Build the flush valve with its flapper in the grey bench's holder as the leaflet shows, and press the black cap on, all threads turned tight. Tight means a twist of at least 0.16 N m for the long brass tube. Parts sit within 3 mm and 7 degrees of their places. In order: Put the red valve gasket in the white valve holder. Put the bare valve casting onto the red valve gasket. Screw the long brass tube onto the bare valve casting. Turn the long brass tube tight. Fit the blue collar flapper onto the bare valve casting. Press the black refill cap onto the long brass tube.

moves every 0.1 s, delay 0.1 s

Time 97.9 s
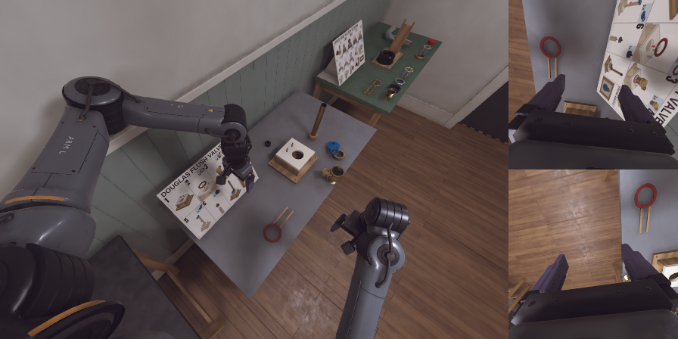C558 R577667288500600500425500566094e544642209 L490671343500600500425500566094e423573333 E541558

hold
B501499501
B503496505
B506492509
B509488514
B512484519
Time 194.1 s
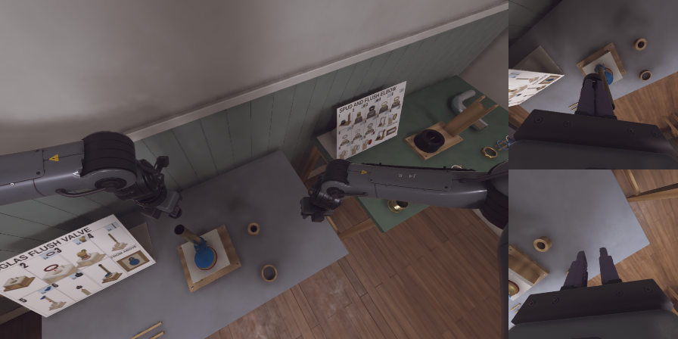C562 R554688300499600500600501496025e608574275 L445645291501600501594500466007e383552263 E500562

L514483470499519500500e506480498
L510499479499511500500e505487501
L505510489
L503509496
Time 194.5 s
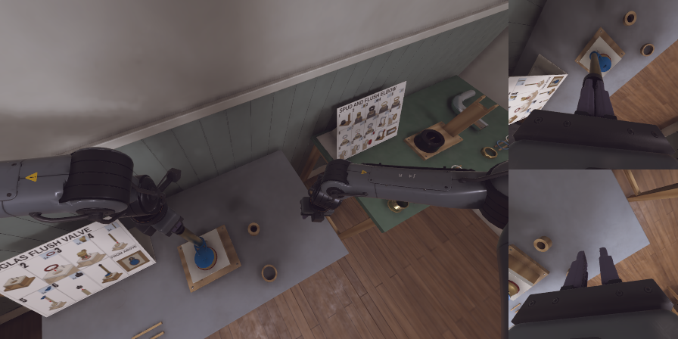C562 R554688300499600500600501496025e608574275 L450641281500600500583500444007e385544261 E500562

L501504499
hold
hold
L501502501500501500509
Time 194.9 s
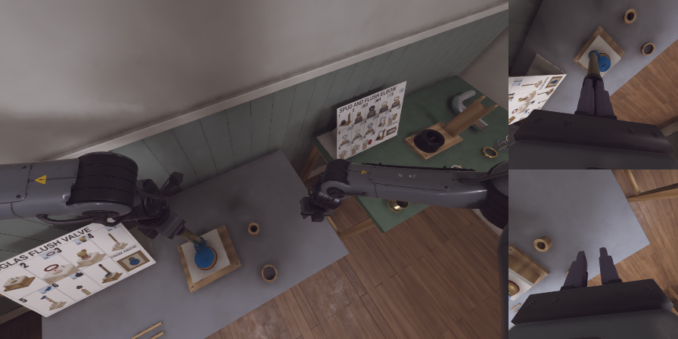C562 R554688300499600500600501496025e608574275 L451642280500600499583499444007e385545262 E500562

L501505502
L501507501
L500508500
L500509500
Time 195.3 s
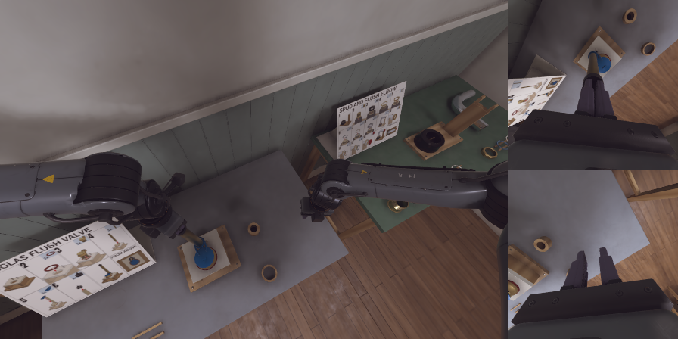C562 R554688300499600500600501496025e608574275 L451644280500600499583499444007e386546263 E500562

L500509500500500500509
L500508500
L500509500500500500509
L500508499
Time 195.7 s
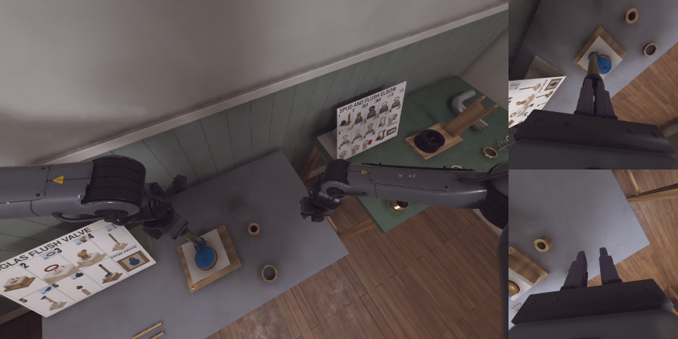C562 R554688300499600500600501496025e608574275 L451647281500600499583500444008e386548264 E500562

L501507498
L501504497
L500500498
L500496498
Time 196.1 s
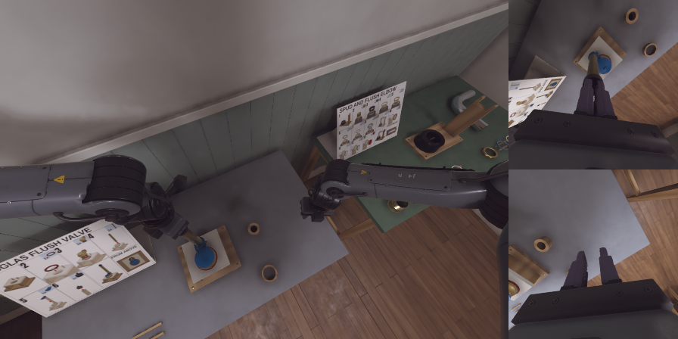C562 R554688300499600500600501496025e608574275 L451647281500600499583500444008e386548264 E500562

L500492500
L500493501
L500496501
hold
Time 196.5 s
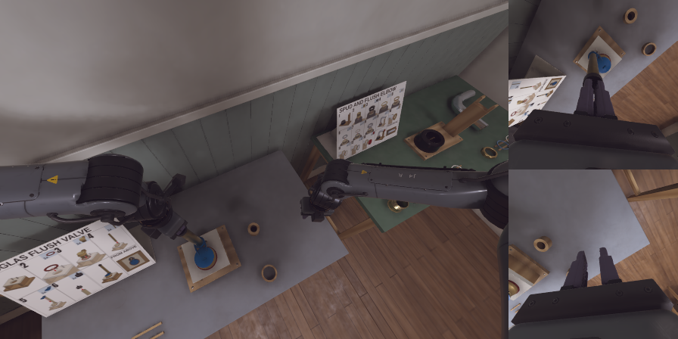C562 R554688300499600500600501496025e608574275 L451645280500600499583499444008e386547264 E500562

hold
L500498500500500500522
hold
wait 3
L500501500
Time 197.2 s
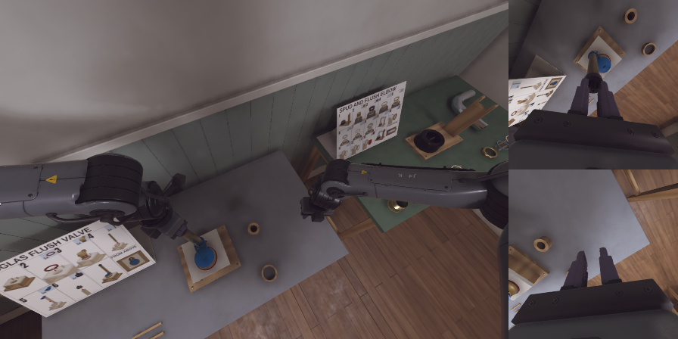C562 R554688300499600500600501496025e608574275 L451645280500600499583499444026e386547263 E500562

hold
hold
hold
L500491500
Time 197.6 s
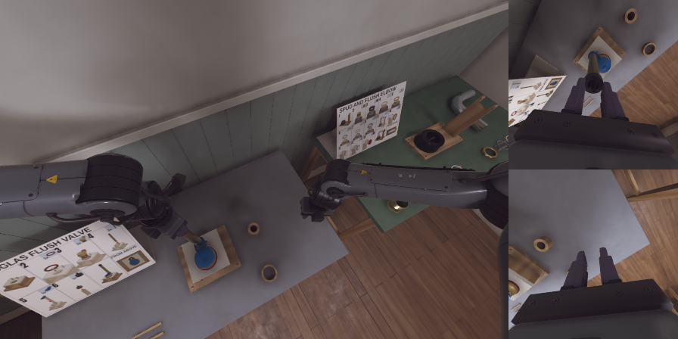C562 R554688300499600500600501496025e608574275 L451645280500600499583499444030e386547264 E500562

L498482499
L488477496
L476478491
L466483488e470498463
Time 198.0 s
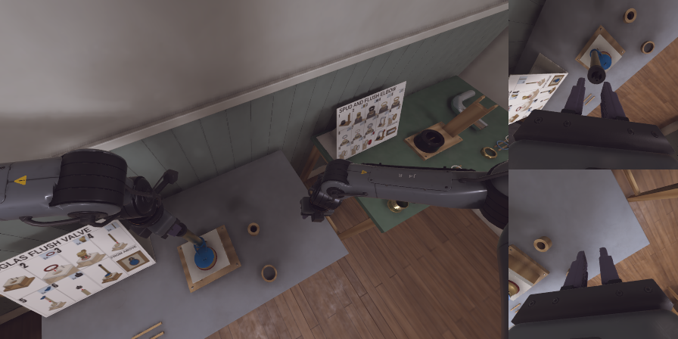C562 R554688300499600500600501496025e608574275 L447637279500600500583499444030e383544260 E500562

L461490486e467504458
L460493485
L463494486
L472495489
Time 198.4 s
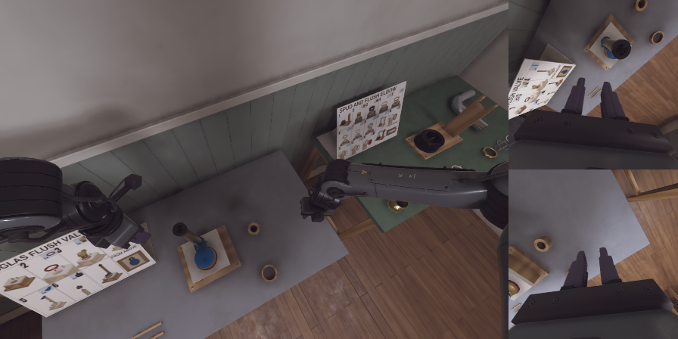C562 R554688300499600500600501496025e608574275 L431633273501600500583499444030e369546242 E500562

L481497493
L490499496
hold
hold
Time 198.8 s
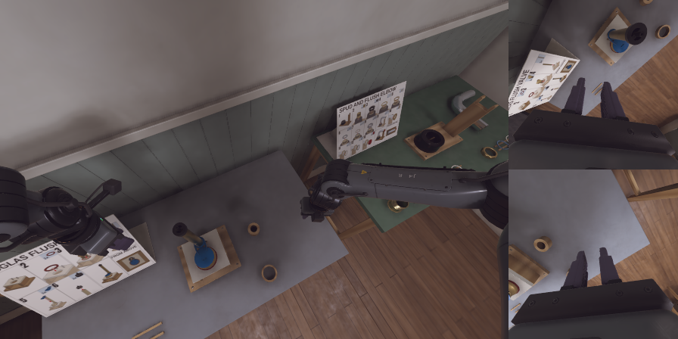C562 R554688300499600500600501496025e608574275 L423632270501600499583499444030e363551232 E500562

hold
hold
hold
hold
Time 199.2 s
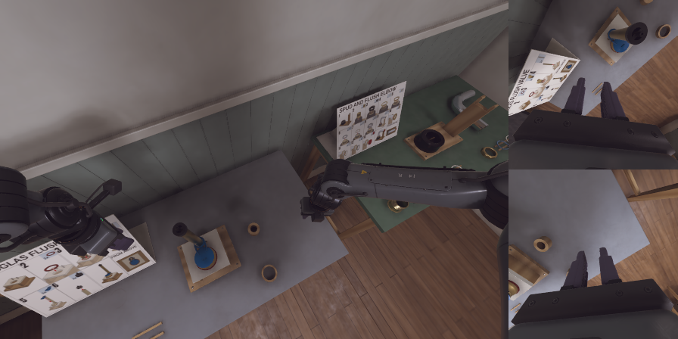C562 R554688300499600500600501496025e608574275 L423632270500600499583499444030e363551232 E500562

hold
hold
hold
hold
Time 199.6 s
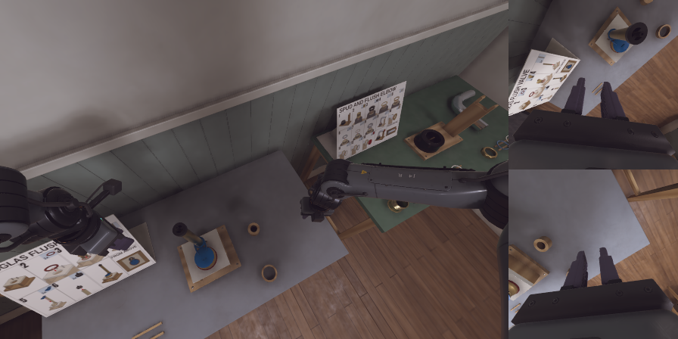C562 R554688300499600500600501496025e608574275 L424632270500600499583499444030e363551232 E500562

done
